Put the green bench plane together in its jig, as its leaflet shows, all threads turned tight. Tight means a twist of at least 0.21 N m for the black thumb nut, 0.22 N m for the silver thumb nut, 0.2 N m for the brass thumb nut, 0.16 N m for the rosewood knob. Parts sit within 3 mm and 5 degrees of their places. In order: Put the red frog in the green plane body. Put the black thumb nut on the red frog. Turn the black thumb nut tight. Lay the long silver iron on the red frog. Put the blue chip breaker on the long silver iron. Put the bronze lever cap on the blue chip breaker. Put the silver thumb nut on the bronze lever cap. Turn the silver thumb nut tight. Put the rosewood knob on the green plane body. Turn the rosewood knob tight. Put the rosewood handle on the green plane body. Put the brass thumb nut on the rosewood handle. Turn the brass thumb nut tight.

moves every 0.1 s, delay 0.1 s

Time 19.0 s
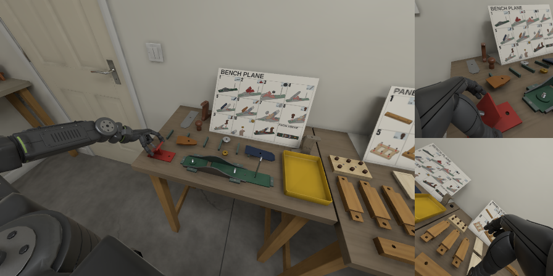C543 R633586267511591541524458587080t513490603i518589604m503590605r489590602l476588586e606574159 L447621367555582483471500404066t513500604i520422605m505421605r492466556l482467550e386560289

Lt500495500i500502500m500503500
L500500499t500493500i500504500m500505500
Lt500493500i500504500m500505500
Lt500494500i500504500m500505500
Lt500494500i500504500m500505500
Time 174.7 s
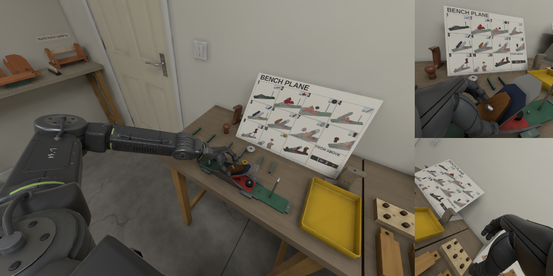C543 R632586267511591541524458587052t511507604i518572605m503572605r492531550l483532545e605578160 L522620340559571462446500416039t513489605i520439605m505435605r491464547l482465543e413567320

Lt504475495
hold
hold
L499500499t502483497i499507498m500508498
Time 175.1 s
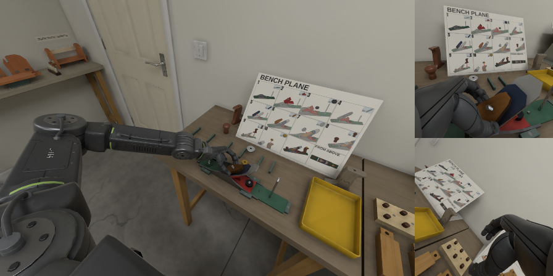C543 R632586267511591541524458587052t511507604i518572605m503572605r492531550l483532545e605578160 L521620340559571462446500416039t513489605i520439605m505435605r491464547l482465543e413567320

Lt500496500i500502500m500502500
Lt499501500i500499500m500499500
Lt500501500i500498500m500498500
Lt500501500i500498500m500497500
Lt500502500i500497500m500497500
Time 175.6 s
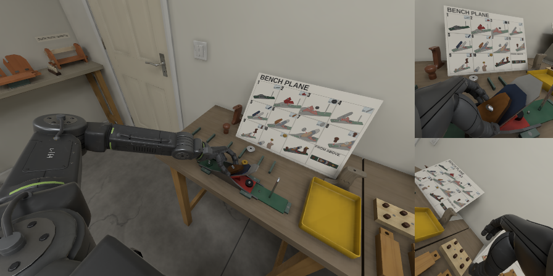C543 R632586267511591541524458587052t511507604i518572605m503572605r492531550l483532545e605578160 L521620340559571462446500416043t513491605i520437605m506434605r491464547l482465543e413567320

Lt500504500i500493500m500494500r500500501l500500501
Lt500502500m499494500r500501504l501502502
Lt499500500m499495500r500501503l501502504
Lm499500500r500501505l500501502
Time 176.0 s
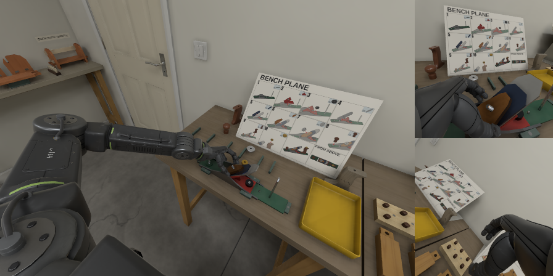C543 R632586267511591541524458588052t511507604i518572605m503572605r492531550l483532545e605578160 L521620340559571462446500416052t513494605i520431605m505428605r491465550l482466544e413567320

Li500499500m500502500r500501504l500500502
Lt500499500r500501504l500500503
Lr500500502
hold
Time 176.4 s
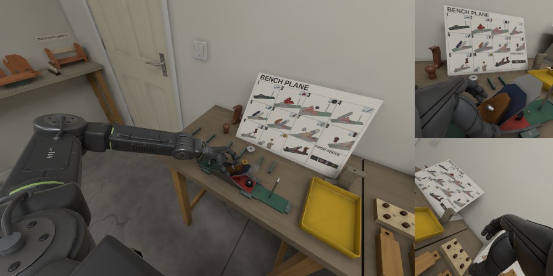C543 R632586267511591541524458587052t511507604i518572605m503572605r492531550l483532545e605578160 L521620340559571462446500416051t512492605i520429605m505429605r491466555l482467549e413567320

Ll500500501
hold
L499499500i500501500m500501500l501500501
L496492505501499501500
L492481512504498504500t501492500i500505500m500504500l501500500
L497471524511494508500t500498500i500501500m500502500
L509466536519490513500t500494500i500504500m500504500
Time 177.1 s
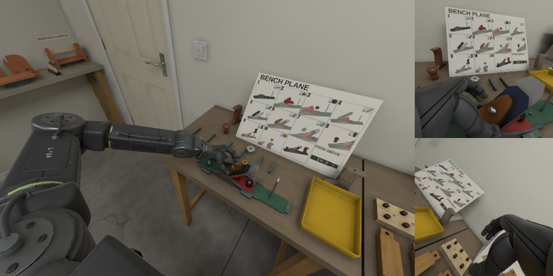C543 R632586267511591541524458588052t511507604i518572605m503572605r492531550l483532545e605578160 L520617343558574465447501415045t513489605i520432605m505431605r491466555l482467550e412564320

L527469545523486518500t500502499i500499500m500499500l500500501
L542476550522483523500t500502500m500499500e564490532
L551487549516483528500e585485534
L554498544509484532500t500501500e601481529
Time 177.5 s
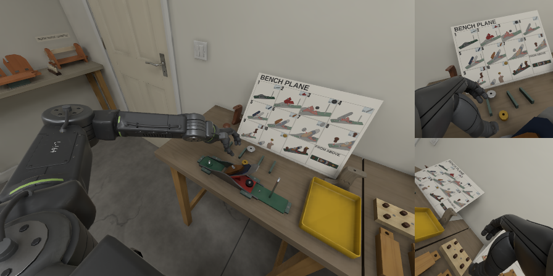C543 R632586267511591541524458588052t511507604i518572605m503572605r492531550l483532545e605578160 L530609361540592493461510409046t513490605i520432605m505431605r491466555l482467550e429561329

L550511536504486533500e604485519
L544521528502488531500
L532527519501491523500
L519529511501495514500
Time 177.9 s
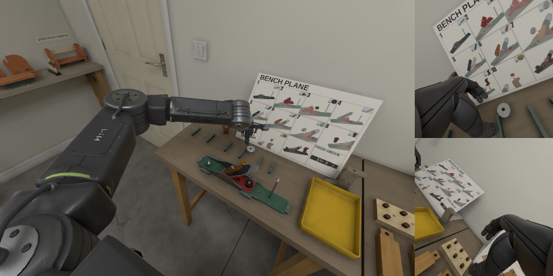C543 R632586267511591540524458588052t511507604i518572605m503572605r492531550l483532545e605578160 L543613372509600499471501404046t513490604i520432605m505431605r491466555l482467550e461558333

L508523505501497507500
L502514501
hold
L500502499501500500500
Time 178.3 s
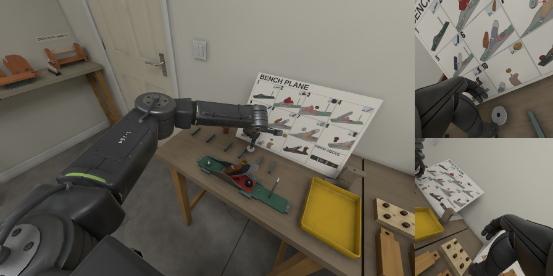C543 R632586267511591541524458587052t511507604i518572605m503572605r492531550l483532545e605578160 L546620374500600499474499403046t513490604i520432605m505431605r491466555l482467550e467560333

hold
hold
L499507500
L499514499
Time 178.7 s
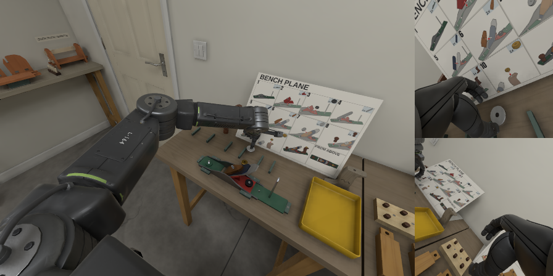C543 R632586267511591541524458587052t511507604i518572605m503572605r492531550l483532545e605578160 L546620374500600500474500403046t513490604i520432605m505431605r491466555l482467550e467561333

L499520499
L499521499
L499519500
L499515500e502506498
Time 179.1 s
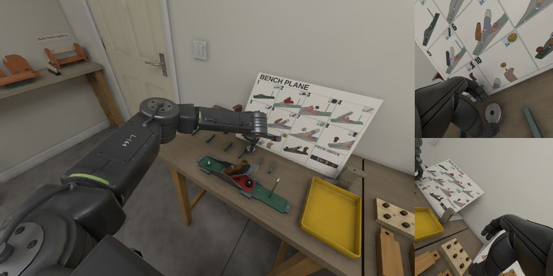C543 R632586267511591541524458587052t511507604i518572605m503572605r492531550l483532545e605578160 L547627374500600500474500403046t513490604i520432605m505431605r491466555l482467550e469565332

L498509500e503502499
hold
L499501499
hold
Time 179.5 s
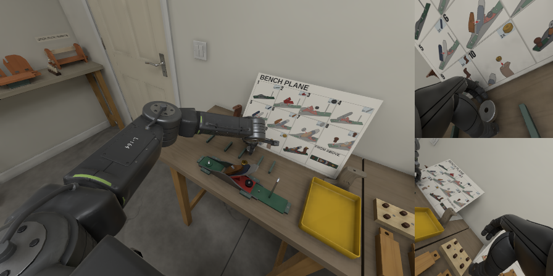C543 R632586267511591541524458587052t511507604i518572605m503572605r492531550l483532545e605578160 L546630374500600500474500403046t513490604i520432605m505431605r491466555l482467550e469565332

hold
hold
Lt500495500i500505500m500505500
hold
Lt500495500i500505500m500505500
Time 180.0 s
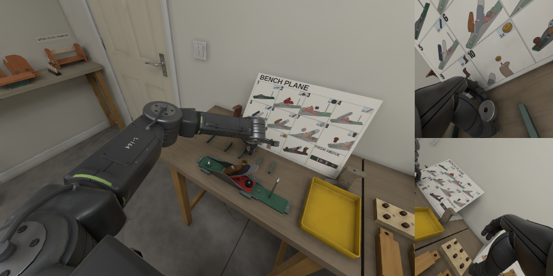C543 R632586267511591541524458587052t511507604i518572605m503572605r492531550l483532545e605578160 L547631374500600500474500403039t513487605i520435605m505435605r491466555l482467550e469566332

Lt500496500i500505500m500505500
Lt500496500i500505500m500505500
Lt500496500i500505500m500505500
Lt500499500i500501500m501500500
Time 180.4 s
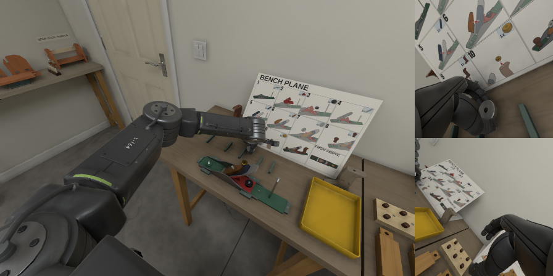C543 R632586267511591541524458587052t511507604i518572605m503572605r492531550l483532545e605578160 L547630374500600500474500403032t513484605i520440606m505439605r491466555l482467550e469566332

Lt500493499i499503499m500502499l500500499
Lt501486497i499505499m500505498r500500497l500500498
Lt501483496i499507499m500508498l501500498
Li499507498l501500498
Lt501484496i499510498m500509498r500500498l501500498
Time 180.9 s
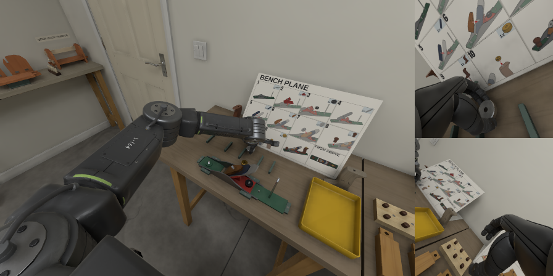C543 R632586267511591541524458587052t511507604i518572605m503572605r492531550l483532545e605578160 L547630374500600500474500403029t513482604i520440605m505440605r491466553l482467548e469566332

Lm500509497r500500498
Li499509498r500500498l500500498
Lt501483496r500500498l500500498
hold
L498497499r500499498l500499498
L497484499499499499500
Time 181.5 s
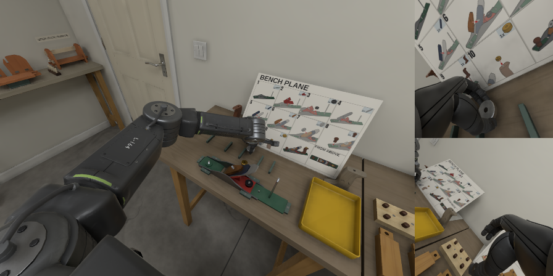C543 R632586267511591541524458587052t511507604i518572605m503572605r492531550l483532545e605578160 L547630374500600500474500403029t513482604i520441605m505440605r492466549l482467545e469566332

L495468497498495498500
L488451492498487492500
Re501499500 L480442485497478486500r500499499l500499499e471470505
L472447479496472480500e461462503
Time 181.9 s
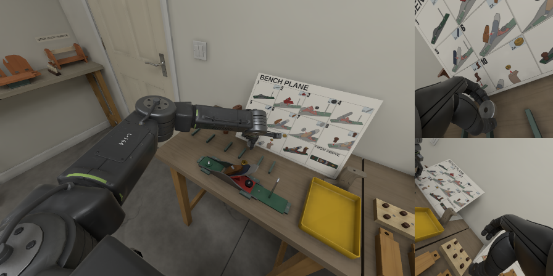C543 R632586267511591541524458587052t511507604i518572605m503572605r492531550l483532545e604578160 L544617371507600498486499401029t513482604i520441605m505440605r492465548l482466544e463560333

Re501500501 L466459475493469477500e458460500
L463474472488469477500e458463497
L463484471483469478500e460474496
L464494471477470483500e463485495
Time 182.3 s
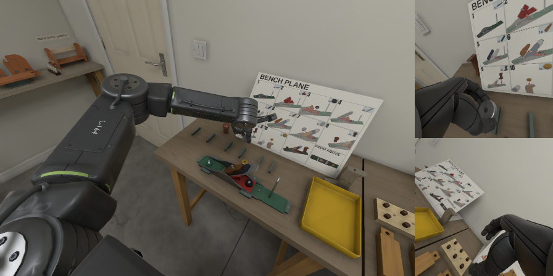C543 R632586267511591541524458587052t511507604i518572605m503572605r492531550l483532545e605578160 L534606363535594496520488403029t513482604i520441605m505440605r492465547l482465543e449547333

L467499472472472488500e471489495
L470504474468474493500e478490495
L473506476466476497500e486490496
L476508477465476501500e494490497
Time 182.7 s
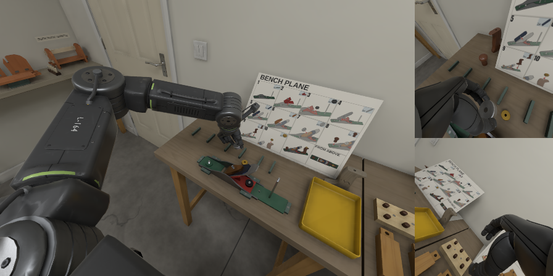C543 R632586267511591541524458587052t511507604i518572605m503572605r492531550l483532545e605578160 L525606353549585479545455423029t513482604i520441605m505440605r492465547l482465543e440544331

L478510478465477503500e498492498
L482511480467478504500e500495499
L485512482471480504500t503483496r500499499e503497500
L491513484478483503500e504500501
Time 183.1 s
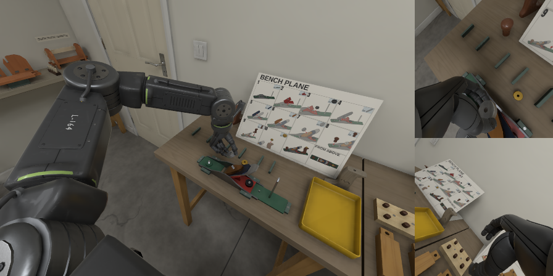C543 R632586267511591541524458587052t511507604i518572605m503572605r492531550l483532545e605578160 L519610346554575462562434458029t513482604i520441605m505440605r492464547l482465543e439542330

L495513485485487502500
L498510490492492501500
hold
hold
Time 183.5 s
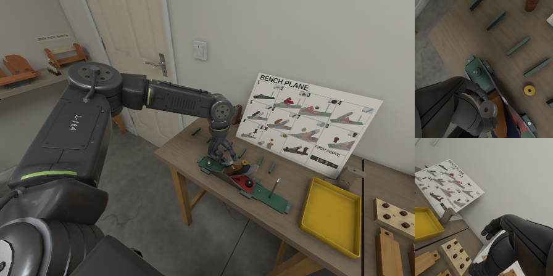C543 R632586267511591541524458587052t511507604i518572605m503572605r492531550l483532545e605579160 L518613342558571459567430475029t514482604i520441605m505441605r492464547l482465543e440543331

hold
Lt500483496
hold
L499500498
L500501497
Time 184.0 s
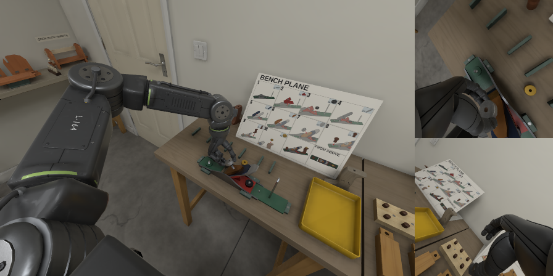C543 R632586267511591541524458587052t511507604i518572605m503572605r492531550l483532545e605579160 L518614342558571459567430475029t513482604i520441605m505440605r492464547l482465543e440543331

L501503497
L502503497
L502504497
L502504497
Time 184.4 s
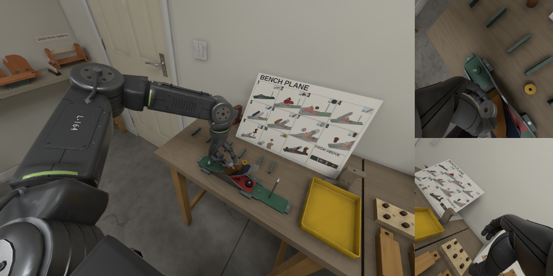C543 R632586267511591541524458587052t511507604i518572605m503572605r492531550l483532545e605579160 L519615341558571459567430475029t513482604i520441605m505440605r492464547l482465543e441543331

L502504497
L502504497
L502503497
hold
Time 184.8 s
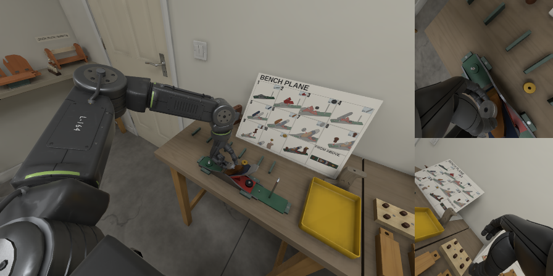C543 R632586267511591541524458588052t511507604i518572605m503572605r492531550l483532545e605579160 L520616340558571459567430475029t513482604i520441605m505440605r492464547l482465543e442544331

hold
hold
L500499498506507496500
L500499498512514491500
L500499498522525485500
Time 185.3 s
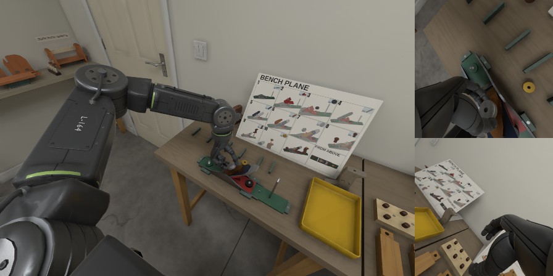C543 R632586267511591541524458588052t511507604i518572605m503572605r492531550l483532545e605579160 L520617340558571459565430470029t514482604i520441605m505440605r492464547l482465543e441544331

L499500498528534480500
L499500498533540477500e465506491
L499500498534543475500
L500499498535543475500
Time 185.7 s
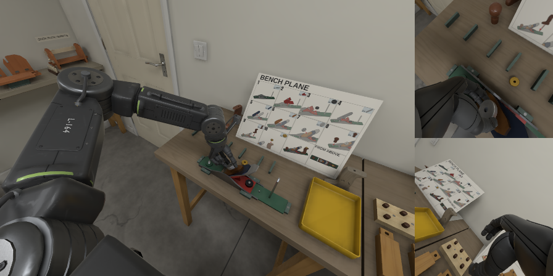C543 R632586267511591541524458587052t511507604i518572605m503572605r492531550l483532545e605579160 L520617340558571460531436430029t514482604i520441605m505441605r492464547l482465543e430546328

L500500498535543475500
L499500498535543475500t499483496
L499500498534541476500e473515488
L499500498525529483500
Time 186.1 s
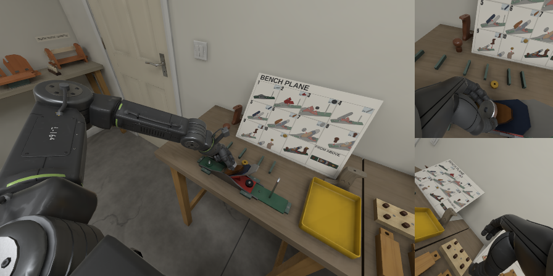C543 R632586267511591541524458588052t511507604i518572605m503572605r492531550l483532545e605578160 L521616340558571459475468409029t514482604i520441605m505441605r492464547l482465543e419552324

L499500498514516490500
hold
hold
hold
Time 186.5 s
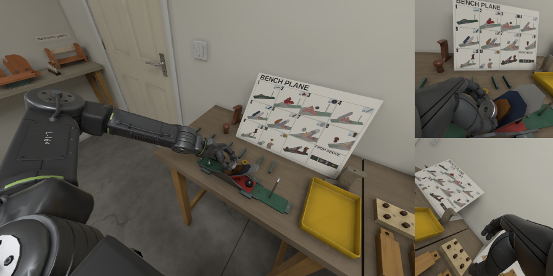C543 R632586267511591541524458588052t511507604i518572605m503572605r492531550l483532545e605578160 L520616340558571460454488412029t514482604i520441605m505441605r492464547l482465543e417553323

hold
L499499499
hold
hold
Lt498483496m500508498
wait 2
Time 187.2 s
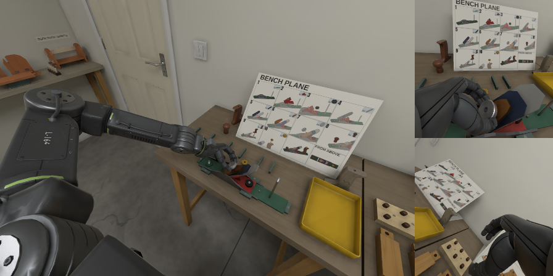C543 R632586267511591541524458588052t511507604i518572605m503572605r492531550l483532545e605578160 L520616340558571460454488412029t513482604i520441605m505440605r492464547l482465543e417552323

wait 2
Lt500488498i499506499m500506499
L499501499t500497500i500502500m500502500
Lt500501500i500499500m500499500
Lt500501500i500499500m500499500
Lt500502500i500498500m500498500
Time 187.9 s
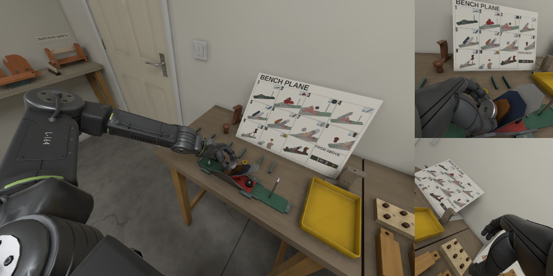C543 R632586267511591541524458587052t511507604i518572605m503572605r492531550l483532545e605578160 L520616340558571460454488412032t513483605i521439606m505439606r492464547l482465543e417553323

L499500499t500502500i500498500m500498500
Lt500504500i499495500m500495500r500500501l500500501
Lm500496500r500501503l501502502
Lr500503504l501502505
